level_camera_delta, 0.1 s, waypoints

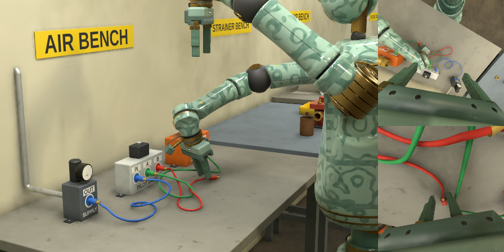R 44 541 1735, 28 94 21, -58 -1 81, 29. L 34 130 1579, 0 100 0, -28 0 -96, 110. Base. Camera 1434, 0 22 98, 100 1 0

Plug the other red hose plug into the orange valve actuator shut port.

R498500502500500500500 L500500500500500500500 B500499500
